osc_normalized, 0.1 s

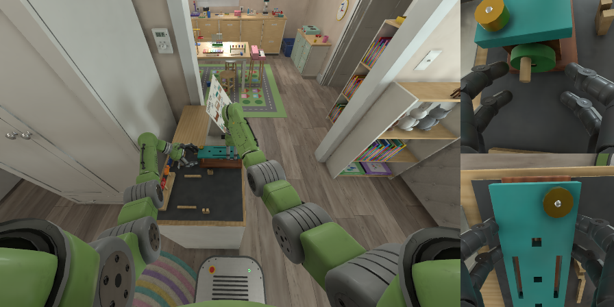R 647 -2 103, 0 2 -100, -100 0 0, 73, tips 18 -45 147, 18 44 146, -18 44 146, -18 -45 146. L 645 209 52, 19 -69 -70, -97 0 -26, 59, tips 19 37 147, 18 -38 146, -18 -37 146, -18 36 146. Base. Camera 123 -8 753, 62 2 -79, 2 -100 -1

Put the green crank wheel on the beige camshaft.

[0.000, 0.000, 0.000, 0.000, 0.000, 0.000, 0.07, 0.000, 0.000, 0.000, 0.000, 0.000, 0.000, 0.000, 0.000, 0.000, 0.000, 0.000, 0.000, 0.001, 0.044, 0.001, 0.000, 0.000, 0.000, 0.08, 0.000, 0.000, 0.000, 0.000, 0.000, 0.000, 0.000, 0.000, 0.000, 0.000, 0.000, 0.000, 0.000, 0.000, 0.000]
